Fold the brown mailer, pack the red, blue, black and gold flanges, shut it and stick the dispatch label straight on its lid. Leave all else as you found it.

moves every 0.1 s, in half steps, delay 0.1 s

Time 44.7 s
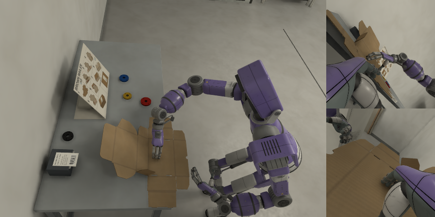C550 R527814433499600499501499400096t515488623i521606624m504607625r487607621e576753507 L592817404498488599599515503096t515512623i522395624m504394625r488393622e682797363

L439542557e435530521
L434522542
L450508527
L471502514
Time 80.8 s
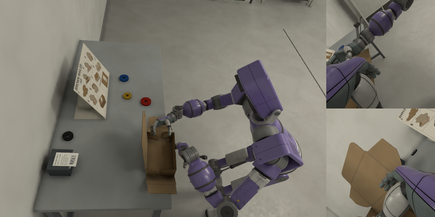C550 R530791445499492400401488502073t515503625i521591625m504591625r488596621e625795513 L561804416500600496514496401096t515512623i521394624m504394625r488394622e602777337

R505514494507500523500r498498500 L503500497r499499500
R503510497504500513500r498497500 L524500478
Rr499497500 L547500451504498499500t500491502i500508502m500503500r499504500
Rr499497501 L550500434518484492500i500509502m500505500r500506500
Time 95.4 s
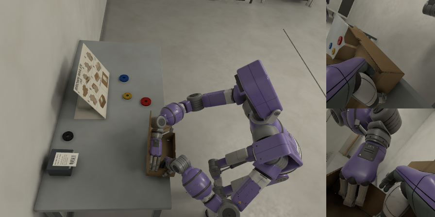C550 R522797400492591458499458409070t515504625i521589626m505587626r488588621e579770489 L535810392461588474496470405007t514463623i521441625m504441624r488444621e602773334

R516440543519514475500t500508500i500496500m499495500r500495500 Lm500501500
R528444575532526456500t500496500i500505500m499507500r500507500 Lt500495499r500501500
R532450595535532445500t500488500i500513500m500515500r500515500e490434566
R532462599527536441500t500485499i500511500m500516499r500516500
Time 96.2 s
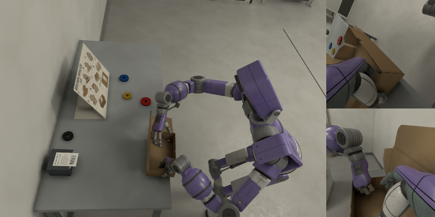C550 R533781432538586466441494419094t515493624i521602625m504601625r488602622e581757513 L535810392461588474496470405007t514463624i521441625m504442624r488444621e602774334

R525514599478560444500e585504588 Lt502494498i500503499r500501500
R529516598478558444500t500501500i500499500m500499500r500499500e590494585
R537522595477558447500t500505501m500498500e599488582
R543526583476554457500t500501500i500502499m500499500e605482574
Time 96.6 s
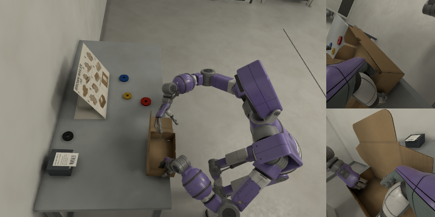C550 R540783452546560435414514452093t515493624i521600626m504601625r488601622e599758532 L535810392461588474496470405007t515463624i521441625m504442624r488445621e602773334

R546524559476542483500t500499500i501500500e599472561
R546526540478534503500e593470548
R546526532481530512500i500499500e585474536
R548526531479528513500e578476528
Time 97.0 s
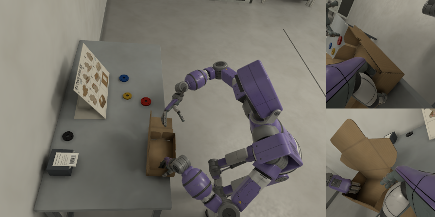C550 R549788463528543414404517477092t515493624i521601626m504600625r488601622e620753546 L535810392461588474496470405007t515463623i521441625m504442624r488445621e602774334

R544526526481524512500
R538524519485522511500
R534522514486520509500
R534524514485520507500
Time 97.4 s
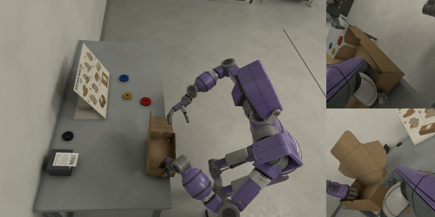C550 R556792468508533406400506493092t515493624i521601625m504600625r488601622e635750550 L535810392461588474496470405007t515463623i521441625m504442624r488445621e602774334

R535524518486520509500
R536522520486520509500
R543528522483524512500 Lt502495498r500501500
R555540527476534516500
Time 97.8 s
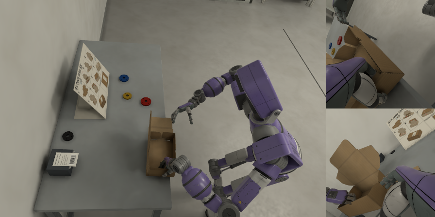C550 R563796472492523403400499508092t515493624i521601625m504600625r488601622e651759547 L535810392461588474496470405007t515463623i521441625m504442624r488445621e602774334

R567550531470542518500m500501500r500501500
R551570528467542515500
R521598514465536509500e557610335
R479602498468526504500e491606352
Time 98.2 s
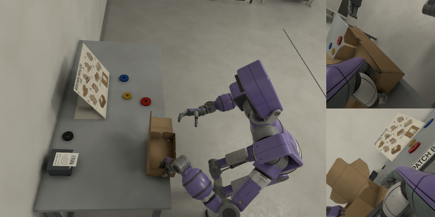C550 R573808479462500407408493538093t515493624i521601625m504601625r488602622e679780523 L535810392461588474496470405007t515464623i521441625m504442624r488445622e602774334

R442586489475516500500e445588385
R425554490485508499500e428564424
R429522495e436540457
R451506497e457522478
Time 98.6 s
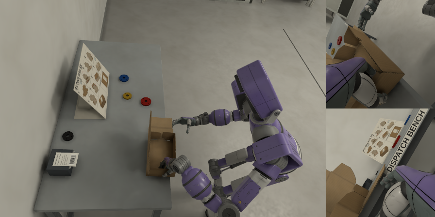C550 R561823478453485413412500548093t515493624i521601625m504601625r488602622e672799498 L535810392461588474496470405007t516464623i521441625m504442624r488446622e602774334

R477500499
hold
hold
hold
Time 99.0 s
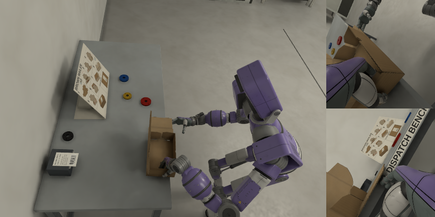C550 R557823478453486413412500548093t515493624i521601625m504601625r488602622e666801495 L535810392461588474496470405007t516464623i521441625m504442624r488446622e602774334

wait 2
R502500499 Lt502494499r500501500
hold
R502500499
hold
